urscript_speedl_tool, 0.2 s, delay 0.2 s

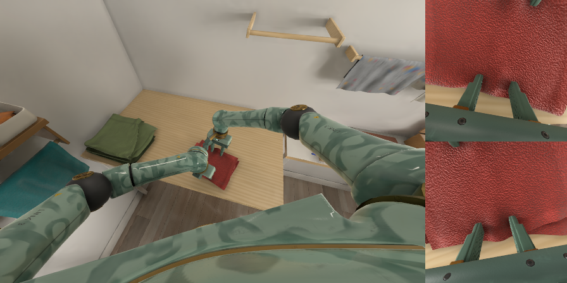R 23 638 392, -9 98 -16, -89 -1 46, 43. L -39 638 272, 8 98 18, 88 1 -47, 43. Base. Head -14 54. Camera 1458, 0 81 58, 100 0 0

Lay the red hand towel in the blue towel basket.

speedl(in_tool([0.000, 0.000, 0.000, 0.00, 0.00, 0.00]), a=5) # right
rq_move(156) # right
speedl(in_tool([0.000, 0.000, -0.004, -0.01, 0.01, 0.00]), a=5) # left
rq_move(164) # left
set_base([0.000, 0.000, 0.00])
set_head([0.00, 0.00])
